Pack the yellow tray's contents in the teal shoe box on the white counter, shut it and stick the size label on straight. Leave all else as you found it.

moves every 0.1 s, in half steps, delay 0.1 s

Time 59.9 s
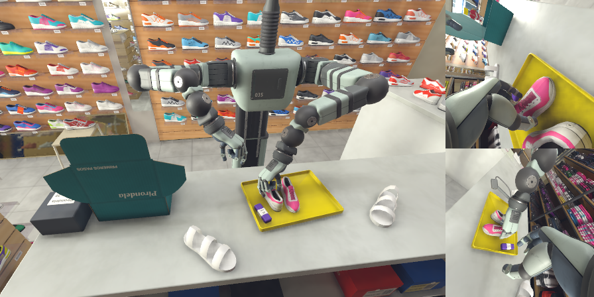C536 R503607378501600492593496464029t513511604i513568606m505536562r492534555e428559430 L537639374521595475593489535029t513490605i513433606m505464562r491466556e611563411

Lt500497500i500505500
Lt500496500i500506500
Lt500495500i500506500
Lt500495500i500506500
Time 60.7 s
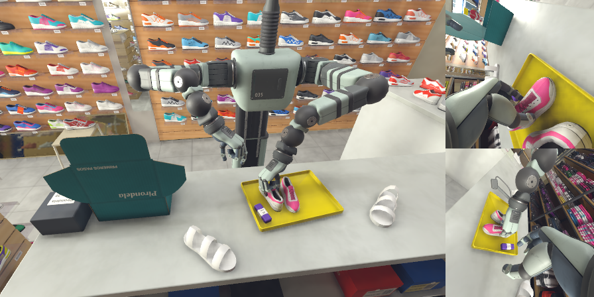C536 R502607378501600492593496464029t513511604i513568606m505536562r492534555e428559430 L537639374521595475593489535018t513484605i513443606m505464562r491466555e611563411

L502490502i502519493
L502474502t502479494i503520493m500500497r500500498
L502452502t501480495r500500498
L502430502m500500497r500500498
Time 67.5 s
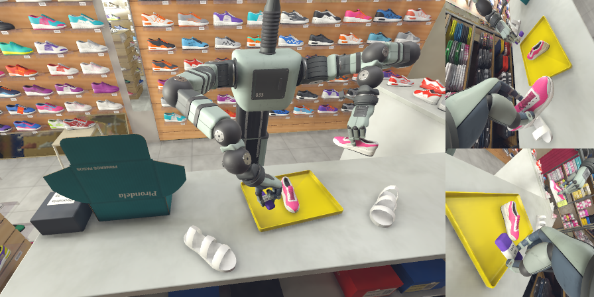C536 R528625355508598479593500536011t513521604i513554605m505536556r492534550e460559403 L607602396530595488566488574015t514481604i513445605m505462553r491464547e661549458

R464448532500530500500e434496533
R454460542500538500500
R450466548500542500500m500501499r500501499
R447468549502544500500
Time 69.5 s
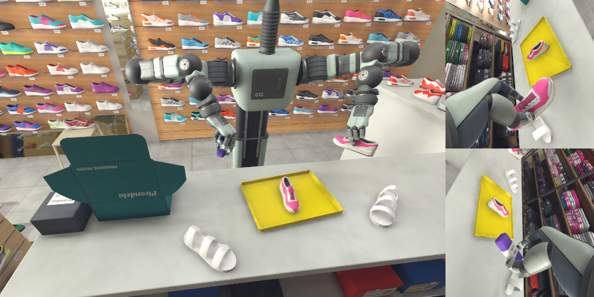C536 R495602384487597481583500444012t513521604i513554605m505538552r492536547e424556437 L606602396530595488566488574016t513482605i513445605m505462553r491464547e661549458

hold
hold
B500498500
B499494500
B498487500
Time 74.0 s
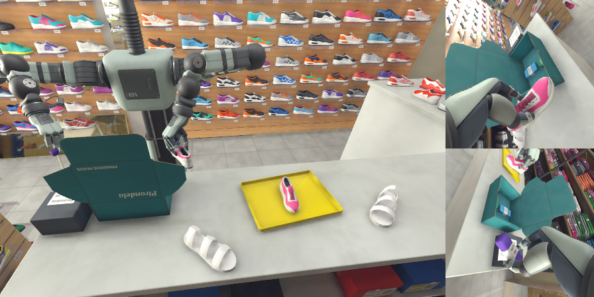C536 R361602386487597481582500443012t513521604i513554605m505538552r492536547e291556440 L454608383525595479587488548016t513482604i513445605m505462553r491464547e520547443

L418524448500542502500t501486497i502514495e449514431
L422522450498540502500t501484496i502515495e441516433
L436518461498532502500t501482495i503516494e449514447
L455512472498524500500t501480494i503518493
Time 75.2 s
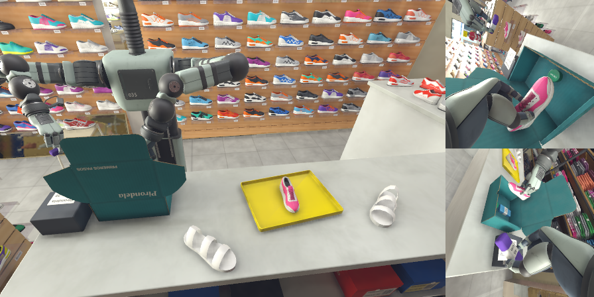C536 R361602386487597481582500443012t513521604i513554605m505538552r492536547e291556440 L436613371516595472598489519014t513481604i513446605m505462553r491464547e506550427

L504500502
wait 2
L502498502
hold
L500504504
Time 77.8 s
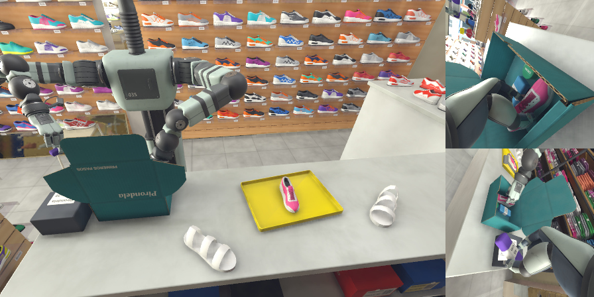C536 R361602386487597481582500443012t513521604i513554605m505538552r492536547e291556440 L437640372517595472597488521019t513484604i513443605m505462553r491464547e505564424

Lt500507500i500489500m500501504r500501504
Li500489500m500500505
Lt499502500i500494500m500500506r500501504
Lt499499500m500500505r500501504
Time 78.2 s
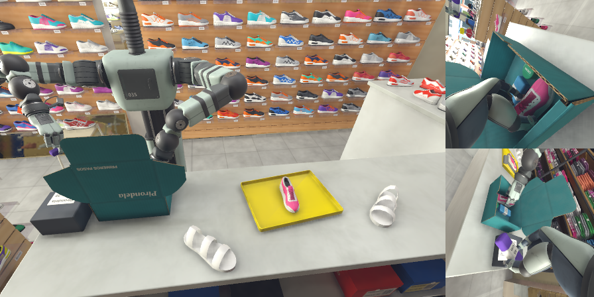C536 R361602386487597481582500443012t513521604i513554605m505538552r492536547e291556440 L437640372517595472597488521029t513490604i513433605m505463558r491465551e505564424

Lm500500504r500501504
Lm500500503
Lt500499500r500500502
L500496502
hold
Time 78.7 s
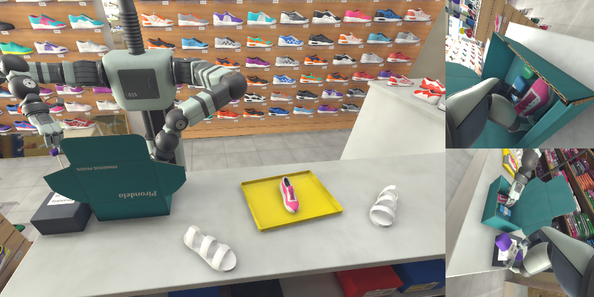C536 R361602386487597481582500443012t513521604i513554605m505538552r492536547e291556440 L437640372517595472597488521028t512488604i513433605m505463562r491466555e505564424

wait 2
L502498502
hold
R512502499500496500500 L502488502
R530506492500490500500 L502470504
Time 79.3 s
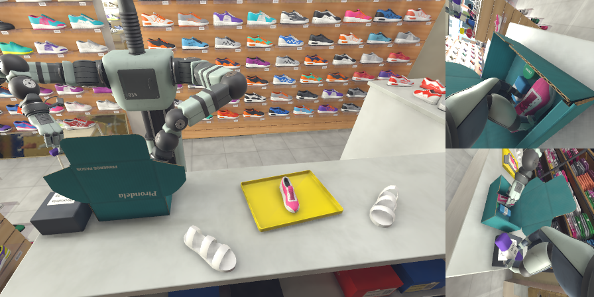C536 R362602385487597481583500444012t513521604i513554605m505538552r492536547e291556440 L436638372517595472597488521027t512488604i513433605m505463562r491466555e505563424

R553512483500484500500 L502450502
R575516474500476500500 L502432502
R590520468500470500500 L502422502
R594522469498470500500 L504420504e501464510
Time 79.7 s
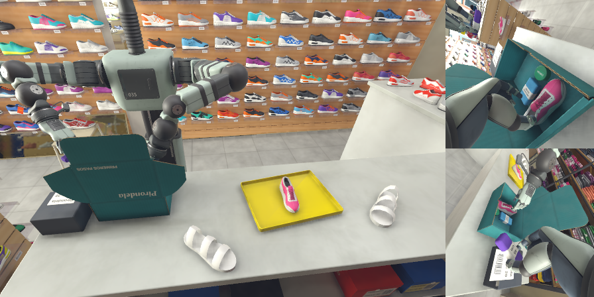C536 R378606379490597480592501460012t513521604i513554605m505538552r492536547e300554427 L436624372517594472597488521027t512488604i513433605m505463562r491466555e506555426

R592520469498470498500 L517426513504494502500
R590520468498470498500 L537440526506484506500
R592520469498470500500e577512438 L554454539509474510500
R592520471500470500500 L572468550513468515500
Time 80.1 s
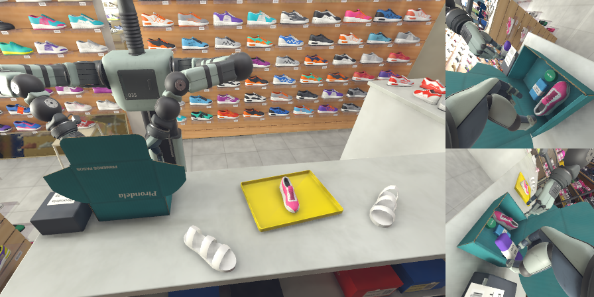C536 R398611371496597478598500482012t513521604i513554605m505538552r492536547e316554413 L443611377516596478595492531027t512488604i513433605m505463562r491466555e513550433

R592520469500470500500 L580474552513464515500
R592520467498468500500 L581476554513462515500
R578518472498472498500 L581476554513462515500
R557514479498480498500 L579474554513464515500
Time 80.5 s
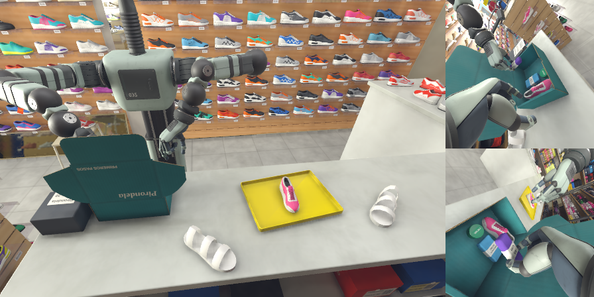C536 R418616364501598478600500505012t513521604i513554605m505538552r492536547e335556404 L461606389508599491583498556027t512488604i513433605m505463562r491466555e527552452

R535508488498488498500 L568476549513468515500
R512500497 L550482539511474511500
L529488525506484504500
L509494510502494502500
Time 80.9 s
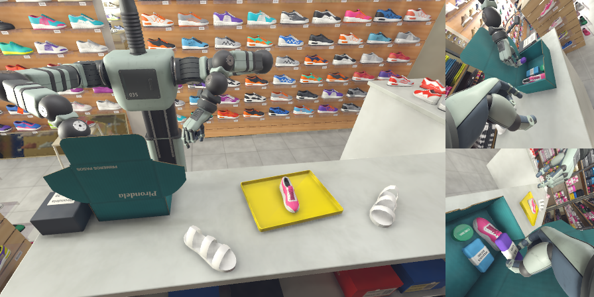C536 R423617363503597477599500511012t513521604i513554605m505538552r492536547e340556402 L473602397500600499570500571027t512488604i513433605m505463562r491466555e532556466

hold
hold
hold
hold
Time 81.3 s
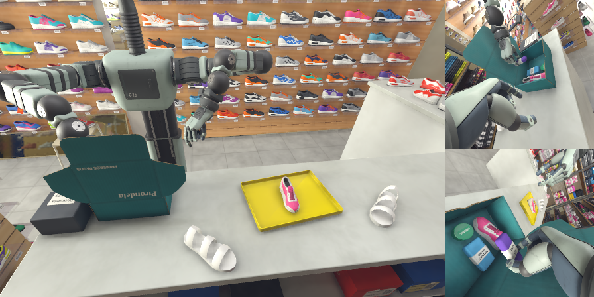C536 R423617362503597477599500510012t513521604i513554605m505538552r492536547e340556402 L473602397500600500570500571027t512488604i513433605m505463562r491466555e533556466

L496498504
R496498502 L494498504
hold
R496500502 L496498502
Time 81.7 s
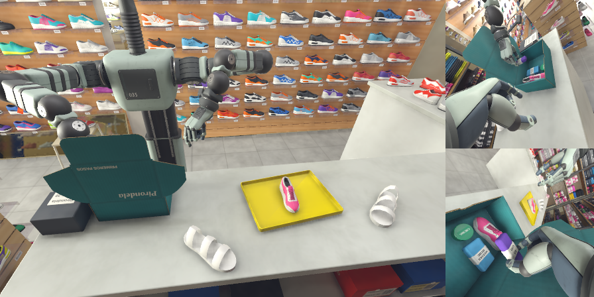C536 R423617362503597477599500510012t513521604i513554605m505538552r492536547e340556402 L473602397500600500570500571027t512488604i513433605m505463562r491466555e533556466

hold
hold
R498508502500500502500
R498520502
R498538504500502500500e506532494 L498498502
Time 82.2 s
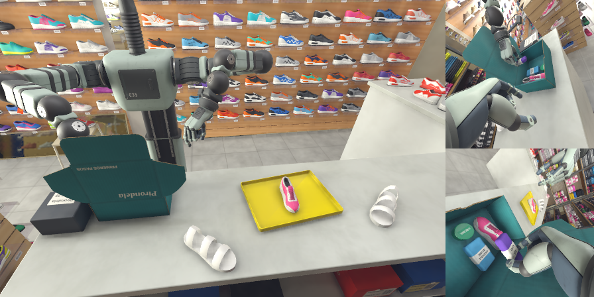C536 R423618362502597477599501510012t513521604i513554605m505538552r492536547e341557402 L473602397500600500570500571027t512488604i513433605m505463562r491466555e533556466

R498552502
R496560502
R496558502
R498548502
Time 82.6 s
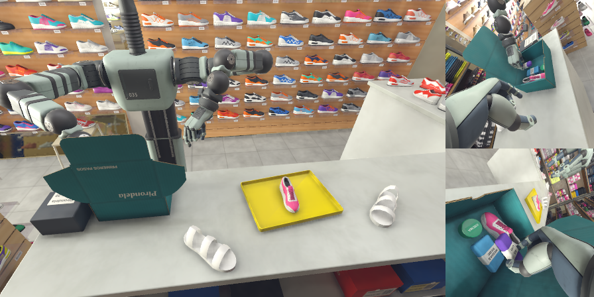C536 R423630362501597478600501510012t513521604i513554605m505538552r492536547e341565401 L473602397500600500570500571027t512488604i513433605m505463562r491466555e533556466

R498538504
R498526504
R498514502
R498506502
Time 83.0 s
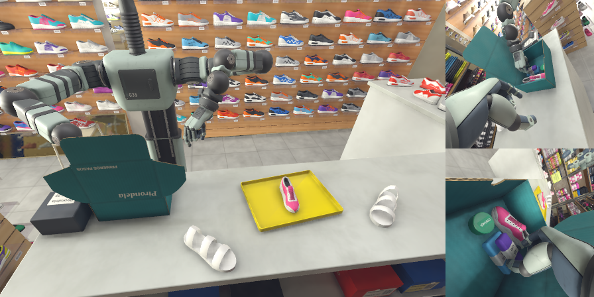C536 R423638362501597477600501510012t513521604i513554605m505538552r492536547e342568401 L473602397500600500570500571027t512488604i513433605m505463562r491466555e533556466

hold
hold
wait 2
R498500502
R498504502
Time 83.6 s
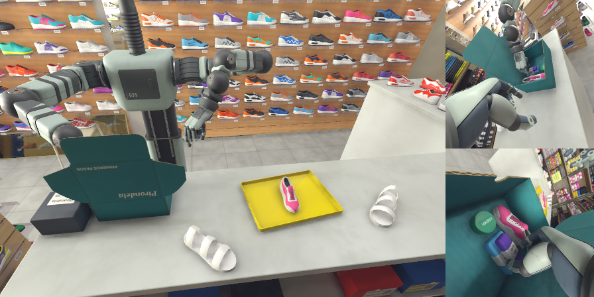C536 R423639362502597478600501510012t513521604i513554605m505538552r492536547e342569401 L473602397500600500570500571027t512488604i513433605m505463562r491466555e533556466

R498506504502500498500
R498498502500500500500
hold
R498498502500500500500
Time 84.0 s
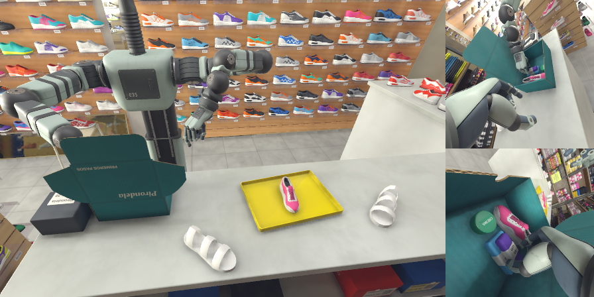C536 R423639362501597478600501510012t513521604i513553605m505538552r492536547e342569401 L473602397500600500570500571027t512488604i513433605m505463562r491466555e533556466

hold
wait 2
Rt502510498
Rt501505499i501494498
Rt499500500i500501500
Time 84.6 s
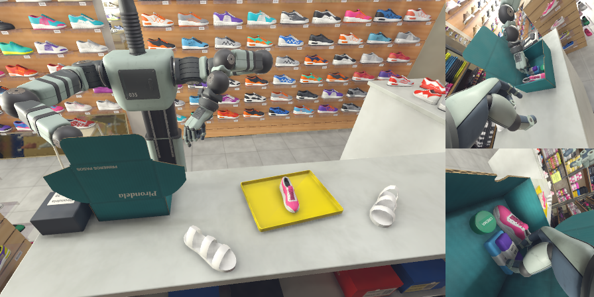C536 R423639362502598478600500510013t513521604i513553605m505538552r492536547e342569401 L473602397500600500570500571027t512488604i513433605m505463562r491466555e533556466

Rt499500500
Rt500499500
Ri500501500
R498498502t500499500
Rt500495500i500506500m500500501r500500501
Rt500494500i500507500m500499504r500499504
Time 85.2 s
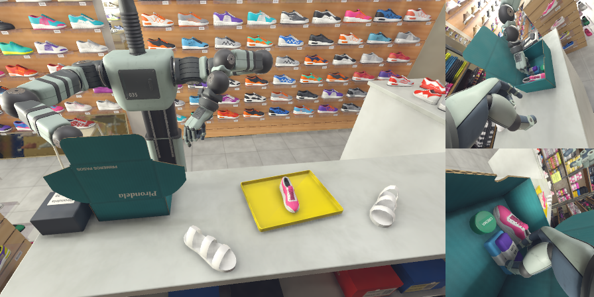C536 R423639362502598478600500509018t513518604i512558606m505538553r492536547e342569401 L473602397500600500570500571027t512488604i513433605m505463562r491466555e533556466

Rt500496500m500498506r500499504
Rt500499500i500502500m500499506r500499505
Rt500502500m500500505r500499504
Rm500500504r500499504
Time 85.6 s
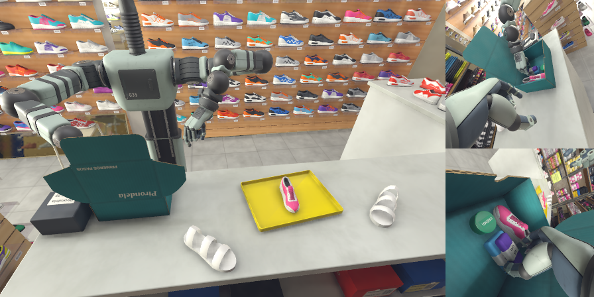C536 R423639362502598478600500510023t513514604i512563606m505537560r492534553e342569401 L473602397500600500570500571027t512488604i513433605m505463562r491466555e533556466

hold
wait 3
R498496502
hold
R498486504
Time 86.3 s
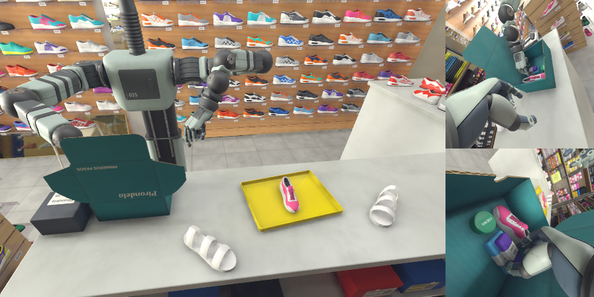C536 R423639362502598478600500510021t513516604i512563606m505536562r492534556e342568401 L473602397500600500570500571027t512488604i513433605m505463562r491466555e533556466

R498470504
R496450502
R496430502
R496420502
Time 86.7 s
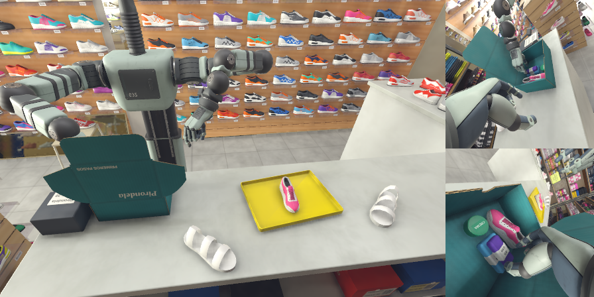C536 R423626362502597478600500509021t513516604i512563606m505536562r492534556e341562401 L473602397500600500570500571027t512488604i513433605m505463562r491466555e533556466

R494422504e496464506
R480432509502506498500
R459446516506514498500
R435464527508520498500
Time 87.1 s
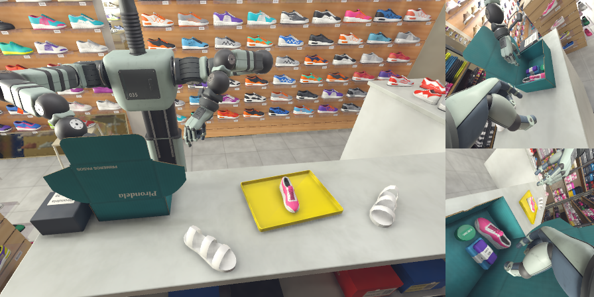C536 R419614364502598479600499504021t513516604i512563606m505536562r492534556e335555404 L473602397500600500570500571027t512488604i513433605m505463562r491466555e533556466

R416476534508526498500
R408480537510528499500
R408482537510528497500e420506544
R410482536510528497500e425508548
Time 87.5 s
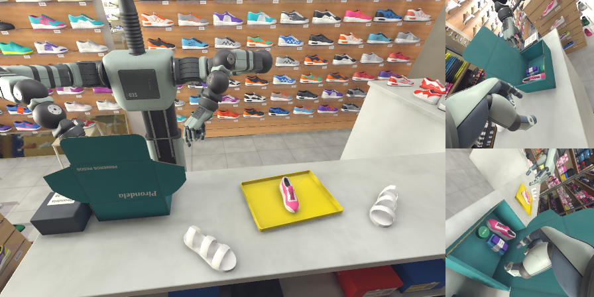C536 R399609371500599486599498484021t513516604i512563606m505536562r492534556e316554412 L473602397500600500570500571027t512488604i513433605m505463562r491466555e533556466

R410484536510530499500e427506554
R410482536510528499500
R410482536510528499500
R410482536510528499500
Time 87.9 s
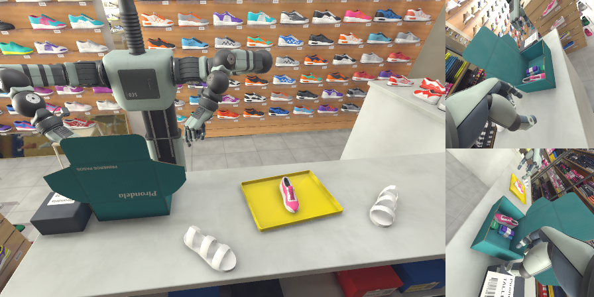C536 R377605380499600494591498459021t513516604i512563606m505536562r492534556e300555426 L473602397500600500570500571027t512488604i513433605m505463562r491466555e533556466

R410482536510528499500
R422486532508526498500
R443490525506518498500
R467492514504510500500
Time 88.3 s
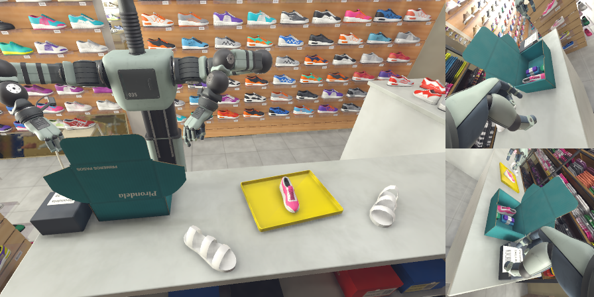C536 R362603386501600499583499445021t513516604i512563606m505536562r492534556e290558441 L473602398500600500570500571027t512488604i513433605m505463562r491466555e533556466

R488496505
hold
hold
R500498502500500500500
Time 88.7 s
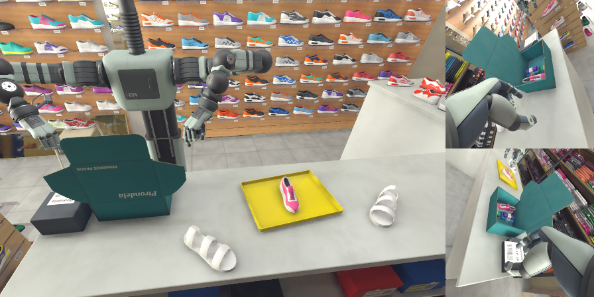C536 R361602386500600500583500443021t513516604i512563606m505536562r492534556e290558442 L473602397500600500570500571027t512488604i513433605m505463562r491466555e533556466

hold
hold
hold
R502498500
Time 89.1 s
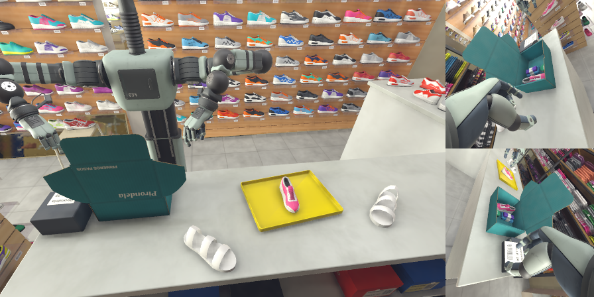C536 R361602387500600500582500443021t513516604i512563606m505536562r492534556e290558442 L473602397500600500570500571027t512488604i513433605m505463562r491466555e533556466

hold
hold
hold
hold
B501504500
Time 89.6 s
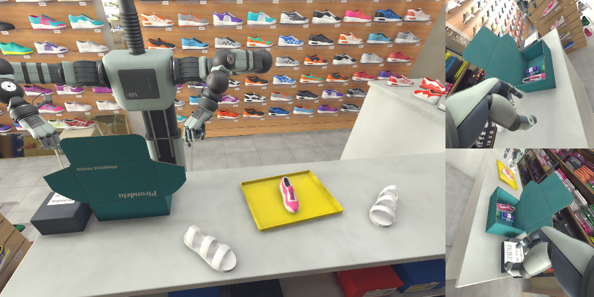C536 R361602386500600500582500443021t513516604i512563606m505536562r492534556e290558441 L473602397500600500570500571027t512488604i513433605m505463562r491466555e533556466

B501511500
B502519500
R508498502 B503526500
B504533501
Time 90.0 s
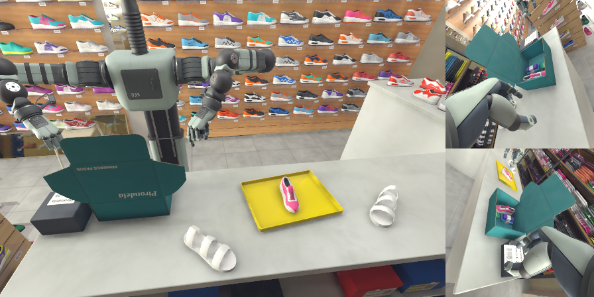C536 R370602386501600500582499443021t513516604i512563606m505536562r492534556e298558441 L482602397500600500570500571027t512488604i513433605m505463562r491466555e540556466

B505539501
B505544500
B506549500
B506554501
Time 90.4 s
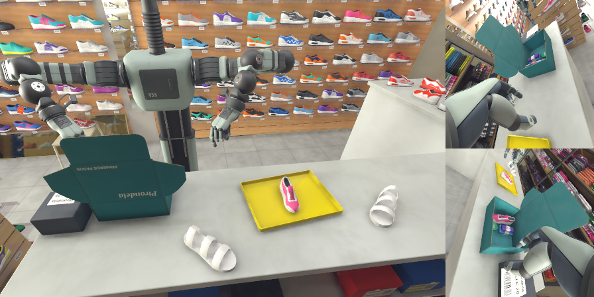C536 R387602386501600500583499444021t513516604i512563606m505536562r492534556e317558441 L499602397500600500570500571027t512488604i513433605m505463562r491466555e560556465

B507558501
B507562500
B508564500
B508565501
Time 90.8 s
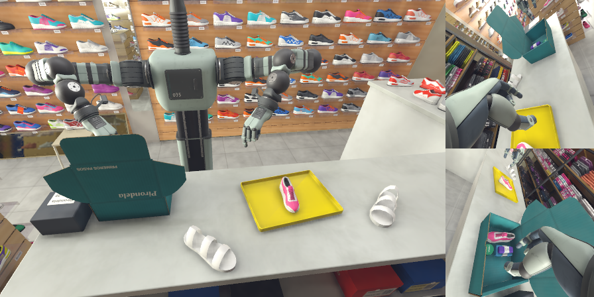C536 R415602385500600500583500444021t513516604i512563606m505536562r492534556e344558440 L527602396500600500570500572027t512488604i513433605m505463562r491466555e587556465

B508565501
B507566501
B507565500
B508563500
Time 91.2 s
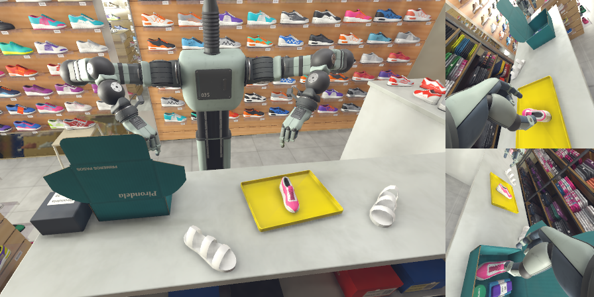C536 R449602385500600500583500444021t513516604i512563606m505536562r492534556e374558439 L561602396500600500570500572027t512488604i513433605m505463562r491466555e616556465

B508560501
B507557501
B506553501
B505549500
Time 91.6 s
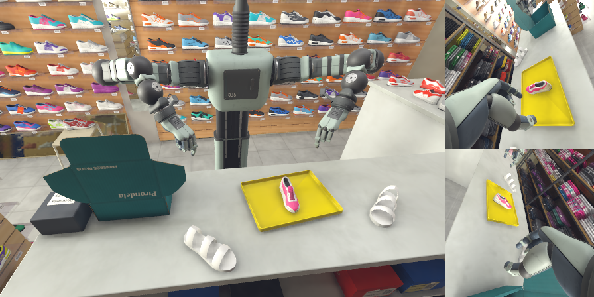C536 R472602384500600500583500444021t513516604i512563606m505536562r492534556e400558438 L584602396500600500570500572027t512488604i513433605m505463562r491466555e642556464

B505543500
B505538500
B504531501
B503524501
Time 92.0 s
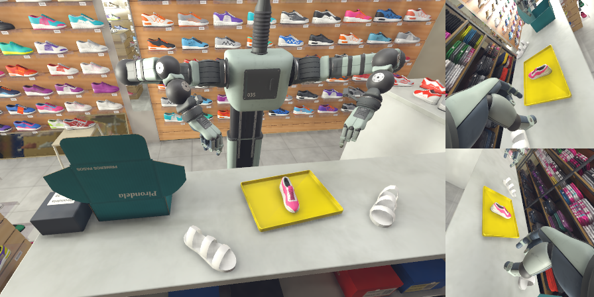C536 R489602384500600500583500444021t513516604i512563606m505536562r492534556e417558438 L601602396499600500569501572027t512488604i513433605m505463562r491466555e659556464

B502518500
B501510500
hold
hold
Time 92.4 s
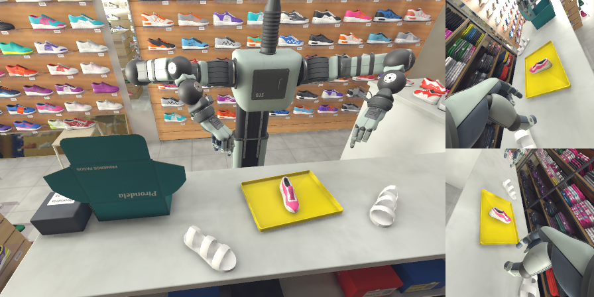C536 R494602383500600500583500444021t513516604i512563606m505536562r492534556e422558438 L606602396499600500569500572027t512488604i513433605m505463562r491466555e665556464

hold
hold
hold
hold
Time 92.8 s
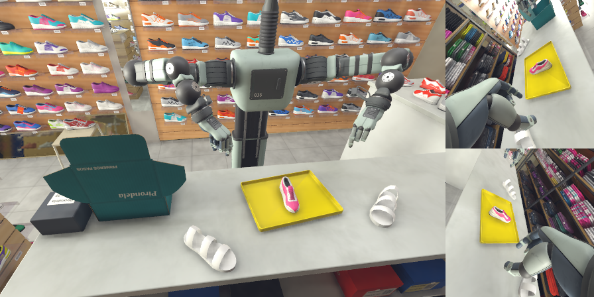C536 R493602383500600500583500444021t513516604i512563606m505536562r492534556e422558438 L605602396500600500569500572027t512488604i513433605m505463562r491466555e664556464

hold
hold
hold
R522506499500492500500t500498500i500502499
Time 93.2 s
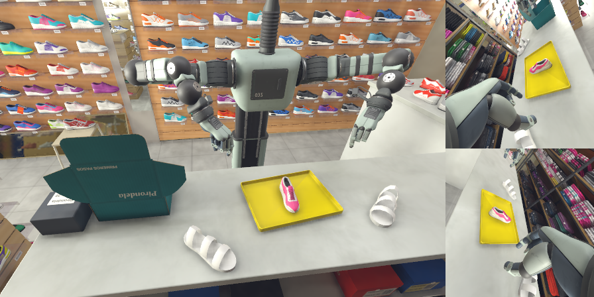C536 R493602383500600500583500444021t513516604i512563606m505536562r492534556e422558438 L605602396500600500569500572027t512488604i513433605m505463562r491466555e664556464

R548512496500484502500t500494500i500505499
R577520490500476502500t500491500i500509500
R597524487500470502500t500493500
R605528487500466502500i500504500
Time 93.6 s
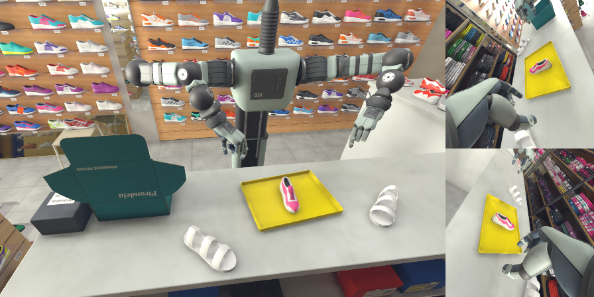C536 R509606381499600500591501460033t513508604i512571605m505536562r492534556e431554425 L605602396500600500569500572027t512488604i513433605m505463562r491466555e664556464

R607528489500464502500e582492418
R605526489500466502500e590500422
R603526489500466502500e600504429
R603526487500466502500e601502439
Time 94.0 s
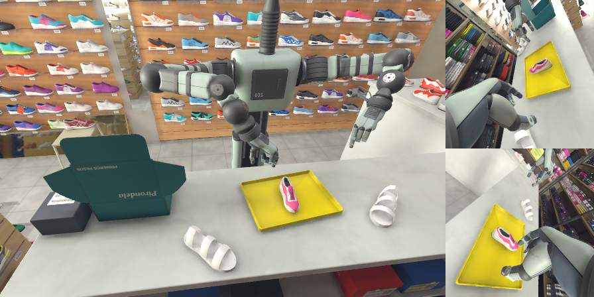C536 R533612378496600500599504486034t513507604i512572605m505536562r492534556e450554408 L605602396500600500569500572027t512488604i513433605m505463562r491466555e664556464

R601526487498468502500e605502449
R583522490498474502500e594506463
R556514495500480502500
R526506499500490500500
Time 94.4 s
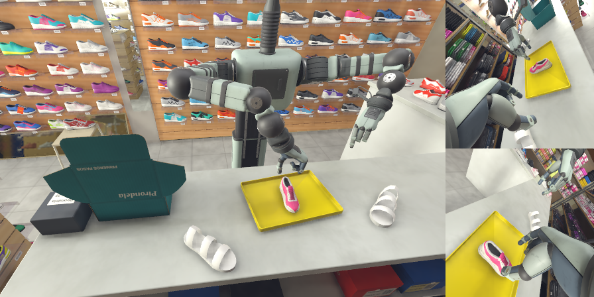C536 R552618375494600500600506507034t513507604i512572605m505536562r492534556e470554400 L606602395500600500569500572027t512488604i513433605m505463562r491466555e664556464

hold
hold
hold
hold
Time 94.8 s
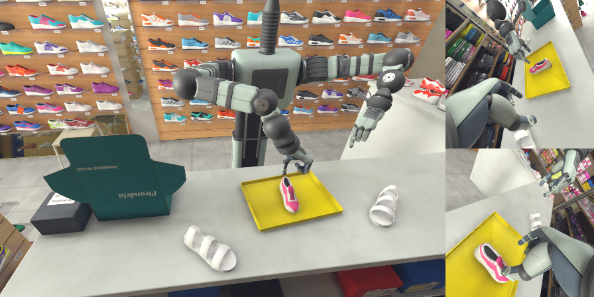C536 R552618375495600499600506507034t513507604i512572605m505536562r492534556e471554400 L605602396500600500569500572027t512488604i513433605m505463562r491466555e664556464

hold
hold
R498500500
hold
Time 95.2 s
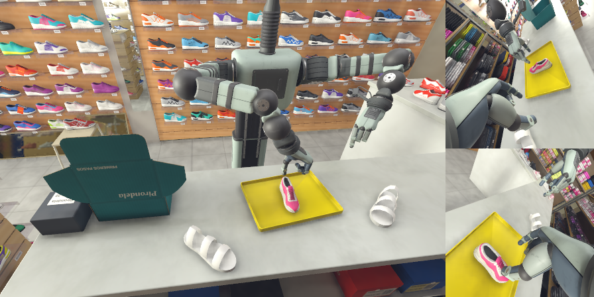C536 R552618375494600499600506507034t513507604i512572605m505536562r492534556e471554400 L606602396500600500569500572027t512488604i513433605m505463562r491466555e664556465

hold
hold
R498510502
R498524502
R496540500498498500500
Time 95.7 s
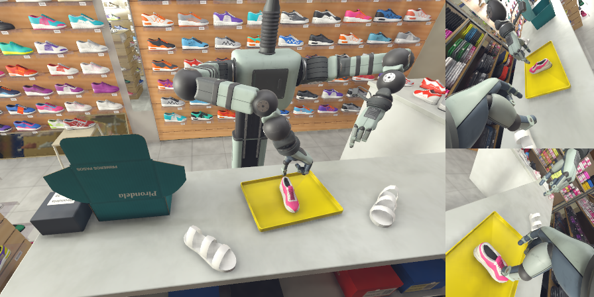C536 R552620374494600499600506507034t513507604i512572605m505536562r492534556e472556399 L606602396500600500569500572027t512488604i513433605m505463562r491466555e664556465

R496552498
R496554500
R498554502
R498546502
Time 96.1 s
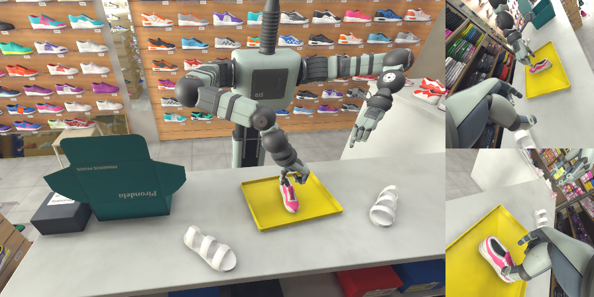C536 R552631374494600499600506508034t513507604i512572605m505536562r492534556e473561398 L606602395500600500569500572027t512488604i513433605m505463562r491466555e664556464

R498538502
R498526504
R498514502
hold
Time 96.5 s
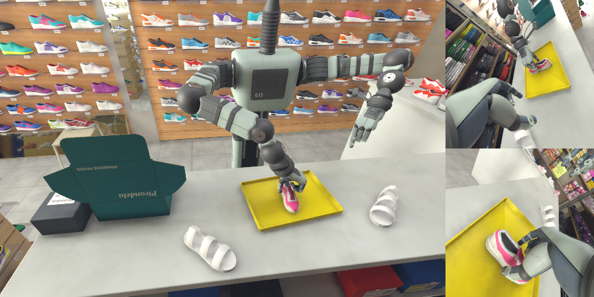C536 R552639374494600499600506508034t513507604i512572605m505536562r492534556e473565398 L606602396500600500569500572027t512488604i513433605m505463562r491466555e664556465

hold
hold
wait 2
R496498504e498512500
Re498510500
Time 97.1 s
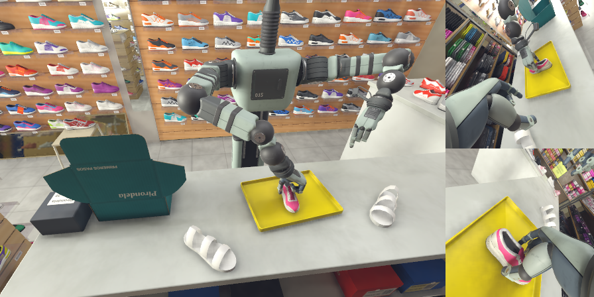C536 R552639374494600499600506508034t513507604i512572605m505536562r492534556e473566398 L606602396500600500569500572027t512488604i513433605m505463562r491466555e664556465

hold
hold
hold
Rt500505500i500496500
Rt500506500i500494500
